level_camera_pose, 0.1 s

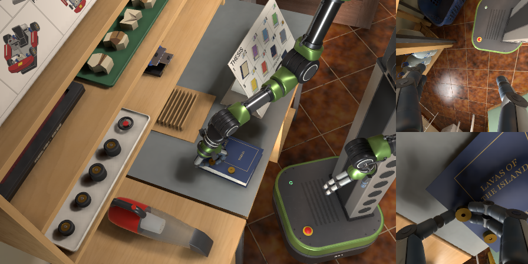R -58 1435 794, 3 100 1, 90 -3 43, 20, tips 0 -19 130, 12 18 131, -12 18 131. L 412 1412 668, -27 96 -6, 94 28 22, 126, tips 0 75 145, 12 -74 147, -12 -74 147. Base. Camera 1485, -6 84 55, 100 8 0
R486859449503600501590497543020t500500500i500500500m500500500 L603853417473596494594528522126t500500500i500500500m500500500 B500500500

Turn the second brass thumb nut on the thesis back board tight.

R486859449503600501594497534004t500504500i500498500m500496500
